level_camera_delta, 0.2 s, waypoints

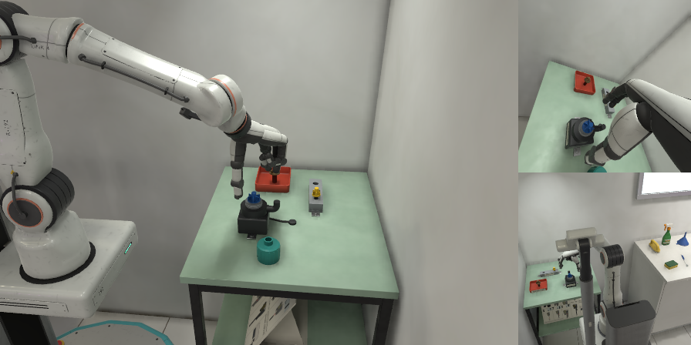R -13 485 885, 4 100 5, 59 -7 80, 123, tips 22 -5 177, 33 138 178, 9 140 178, -14 57 94, -30 56 84. Camera 1465, 0 47 88, 100 1 0

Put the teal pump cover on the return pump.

R509503464498498501482t500511500i500489500m500489500r500500500l500500500
